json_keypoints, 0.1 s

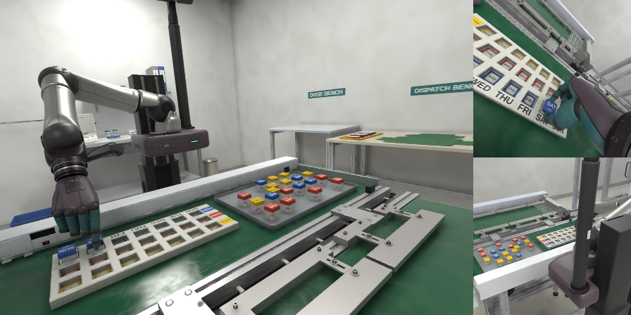R 514 -336 39, 0 0 -100, 100 0 0, 14, tips 15 27 124, 15 67 125, 7 45 62, -10 42 56, -22 41 51. Base. Camera 1067 -345 286, -80 56 -21, 59 81 -8
{"arm": {"points": [513.8, -335.7, 159.3, 497.3, -335.9, 39.2, 531.4, -335.8, 39.4], "thumb": [15.0, 26.9, 124.0], "index": [15.2, 67.1, 125.2], "middle": [6.6, 44.8, 62.2], "ring": [-10.3, 42.3, 56.2], "little": [-21.8, 41.4, 51.1]}, "base": [0.0, 0.0, 0.000]}

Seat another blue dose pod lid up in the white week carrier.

{"arm": {"points": [514.0, -335.6, 158.0, 496.3, -335.7, 37.9, 532.2, -335.6, 38.0], "thumb": [15.0, 24.9, 123.9], "index": [14.6, 69.1, 125.1], "middle": [6.6, 44.9, 62.2], "ring": [-10.5, 42.1, 56.0], "little": [-21.2, 40.6, 51.3]}, "base": [-0.1, 0.0, 0.000]}
